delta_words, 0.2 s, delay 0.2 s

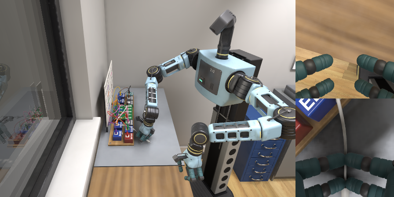R 4 852 1035, -19 97 16, 65 0 76, 0, tips 19 -5 109, 19 7 109, -19 8 109, -19 -7 109. L 191 719 639, -11 99 -4, -36 0 93, 27, tips 19 22 109, 19 -21 109, -19 -22 109, -19 21 109. Base. Camera 854, 2 48 88, 100 -4 0

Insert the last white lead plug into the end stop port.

R right 1 up 22 tipaway 0t500502498i500495497m500496497r500505496 L right 0 open 1t500501500i500500500m500499500r500500500 B500500500
